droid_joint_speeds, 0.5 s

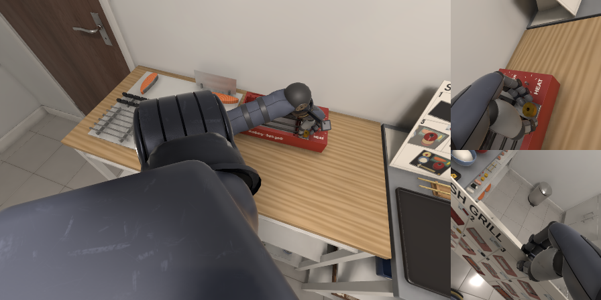R joints -4 124 7 125 93 -68 85, 417 -375 334, -16 14 -98, 73 -65 -21, 0, tips 15 39 125, 21 54 125, 4 50 126, -13 47 121, -27 50 109. L joints -2 37 9 112 29 -76 18, 480 414 85, 0 -1 -100, -98 -21 1, 27, tips 15 -25 124, 24 -68 125, 6 -68 125, -10 -41 59, -21 -40 53. Torso joints 796. Base. Head 73 56. Camera 72 68 646, 17 53 -83, 95 -30 0

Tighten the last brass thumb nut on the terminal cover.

[0.00, 0.00, 0.00, 0.00, 0.00, 0.00, 0.00, 1.00, 0.000, 0.000, 0.000, 0.000, 0.000, 0.000, 0.000, 0.000, 0.000, 0.000, 0.000, 0.000, 0.000, 0.000, 0.000, 0.49, -0.61, -0.23, -0.19, -1.49, -1.01, 1.44, 0.81, 0.000, -0.010, 0.000, 0.000, 0.008, 0.000, 0.001, 0.008, 0.000, 0.000, 0.002, 0.015, -0.001, 0.000, 0.011, 0.000, 0.000, 0.000, 0.000, 0.00, 0.00]
